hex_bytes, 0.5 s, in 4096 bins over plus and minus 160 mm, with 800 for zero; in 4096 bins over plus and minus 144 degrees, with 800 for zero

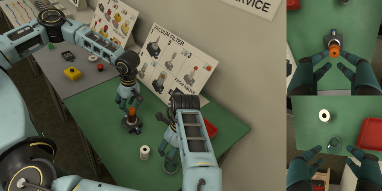R 120 631 375, 0 100 0, 69 0 72, 58, tips 19 -37 131, 19 37 131, -19 37 131, -19 -37 131. L -42 650 590, 0 100 0, -84 0 -54, 22, tips 18 19 131, 19 -19 131, -19 -15 131, -19 15 131. Base. Camera 762, 2 71 71, 100 -2 0

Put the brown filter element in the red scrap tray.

80080080080080080079D8008008008008008008008008008008008008268887F580180561BFAF80072B79280092F75280091B75C8006DE769800800800
